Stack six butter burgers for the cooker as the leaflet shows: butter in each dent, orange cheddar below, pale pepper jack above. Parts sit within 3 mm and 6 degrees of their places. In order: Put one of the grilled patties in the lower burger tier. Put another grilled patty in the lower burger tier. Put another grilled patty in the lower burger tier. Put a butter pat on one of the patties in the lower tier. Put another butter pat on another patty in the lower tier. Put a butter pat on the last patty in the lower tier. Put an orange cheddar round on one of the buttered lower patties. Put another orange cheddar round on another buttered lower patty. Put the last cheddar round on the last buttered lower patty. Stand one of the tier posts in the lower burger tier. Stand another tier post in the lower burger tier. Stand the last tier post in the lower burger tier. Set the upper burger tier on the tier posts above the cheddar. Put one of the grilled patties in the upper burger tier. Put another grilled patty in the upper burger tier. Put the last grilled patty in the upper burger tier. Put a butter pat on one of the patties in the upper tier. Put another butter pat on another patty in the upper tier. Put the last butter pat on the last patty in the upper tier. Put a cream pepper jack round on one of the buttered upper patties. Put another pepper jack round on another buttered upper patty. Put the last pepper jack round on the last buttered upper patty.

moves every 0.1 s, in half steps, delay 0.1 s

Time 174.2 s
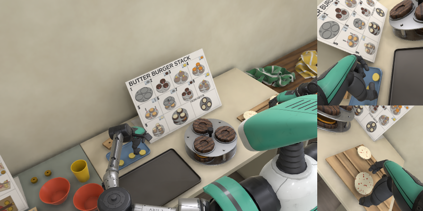C540 R612746512500600500421500562080t515499624i523594626m506594626r490540566l479539559e689696437 L450745476501600500463500407021t516479606i517429607m506457574r490460565l479461559e450690373

L462526503499518502500
L482526501
L494524499
L500522500
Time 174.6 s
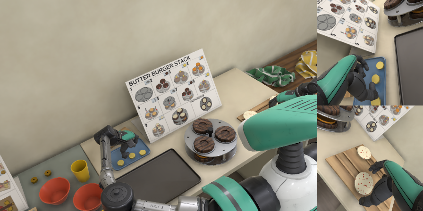C540 R612746512500600500421500562080t515499624i523594626m506594626r490540566l479539559e689696437 L443750476500600500453500412022t517479606i517427608m506457574r490460566l479461560e450693377

L501518498
L500510500
hold
hold
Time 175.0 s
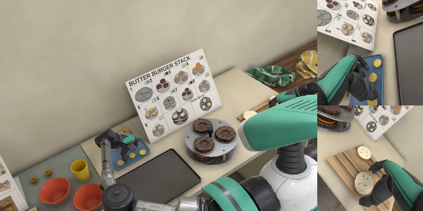C540 R612746512500600500421500562080t515499624i523594626m506594626r490540566l479539559e689696437 L443753476500600500453500412022t517479606i517427608m506457574r490460566l479461560e450694377

hold
L500508500
L499520502
L499526502
L500524500
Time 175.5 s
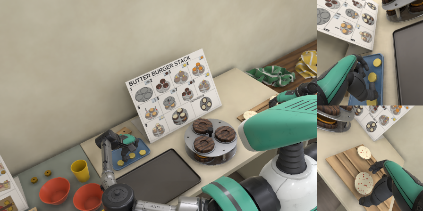C540 R612746512500600500421500562080t515499624i523594626m506594626r490540566l479539559e689696437 L443756476500600500453500412022t517479606i517427608m506457574r490460566l479461560e451696378

L500514500
hold
hold
hold
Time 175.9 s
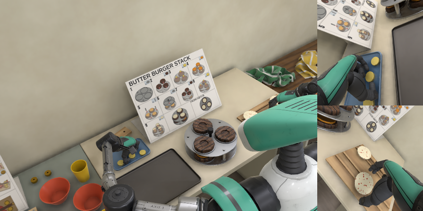C540 R612746512500600500421500562080t515499624i523594626m506594626r490540566l479539559e689696437 L443758477500600500453500412022t517479606i517428607m506457574r490460566l479461560e451696378

Lt500495500i500505500
hold
Li500505500
Lt500498500i500504500
Li500504501
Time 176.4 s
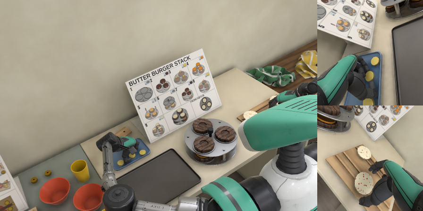C540 R612746512500600500421500562080t515499624i523594626m506594626r490540566l479539559e689696437 L443759477500600500453500412015t517475606i517433607m506457574r490460566l479461560e451696378

Lt500502500i500501500
Lt500499499i500502499m500500498r500500498l500500499
Lt500496498i500504498m500500497r500500497l501500497
L498496499t500495499m500500497r500500497
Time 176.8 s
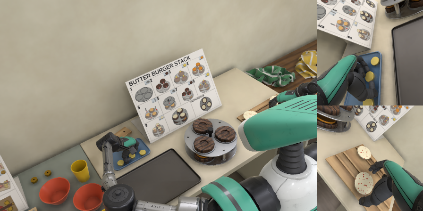C540 R612746512500600500421500562080t515499624i523594626m506594626r490540566l479539559e689696437 L443759477500600500453500412014t517474606i518434607m506457572r490460565l479461558e451696378

L500488500t501494499i501506499m500500497r500500497l501499497
L507474503m500500497r500500497
L519458506500498500500i501507498m500500497r500500497l500500498
L543452512500494500500t500494498m500500497r500500497l500500498e499472491
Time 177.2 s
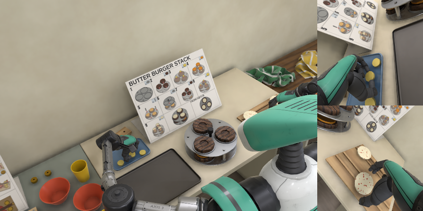C540 R612746512500600500421500562080t515499624i523594626m506594626r490540566l479539559e689696437 L444754477500600500454500411013t518473607i518435608m506457569r490460561l479460555e450695377

L573456518500492500500m500500497l500500498e500470500
L592466524500492500500m500500497r500499497l500499498e502474505
L599474527500492500500e504478510
L601476528501492498500m500499498l500499498e507476520
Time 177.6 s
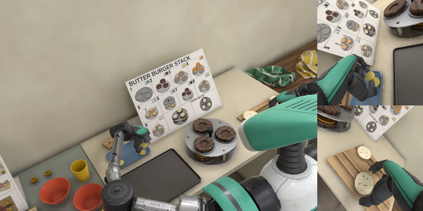C540 R612746512500600500421500562080t515499624i523594626m506594626r490540566l479539559e689696437 L462747482499600499459499409013t518473607i517435608m506457565r490459558l479460553e451689378

L601476528501490498500m500499498r499499499
L601478528501490498500
L601476528502492501500
L602476526502492501500m500499499r500498499l500499499
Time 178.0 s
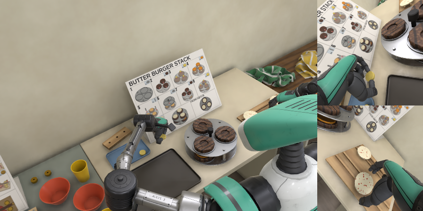C540 R612746512500600500421500562080t515499624i523594626m506594626r490540566l479539559e689695437 L483742488500600500465500406013t518473607i517435608m506456563r490459557l478459551e453684385

L602478526500490500500e525466548
L602478526501490498500
L601476528501492498500
L598482524501492498500
